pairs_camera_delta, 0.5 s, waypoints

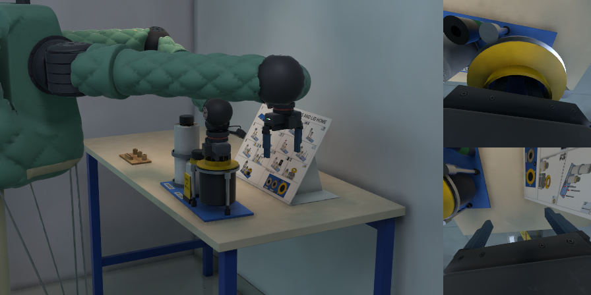R 185 11 2089, 0 97 24, 82 -14 56, 110. L -13 96 2079, -1 97 25, 33 23 -91, 32. Base. Camera 697, 0 -97 -24

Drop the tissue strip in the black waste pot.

R: position x=+0 y=+0 z=+0 rotation rx=-0.1 ry=+0.0 rz=-0.1 | L: position x=+0 y=-48 z=-12 rotation rx=+0.0 ry=+0.0 rz=-0.1 | base forward=+0 left=+0 turn_left=+0.0
